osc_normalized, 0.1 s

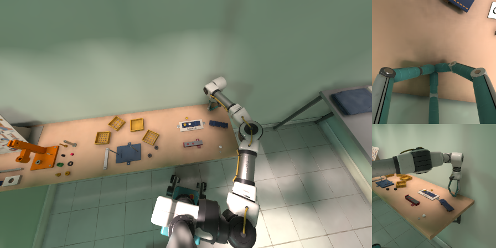R 768 -59 19, 0 0 -100, 0 100 0, 0, tips 0 -5 199, 6 3 200, -6 3 200. Base. Camera 152 9 954, 42 10 -90, 22 -98 0

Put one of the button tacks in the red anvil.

[0.000, 0.000, 0.044, 0.000, 0.000, 0.000, 1.00, 0.000, 0.000, 0.000, 0.000, 0.000, 0.000, 0.000, 0.000, 0.000, 0.000, 0.000, 0.000]
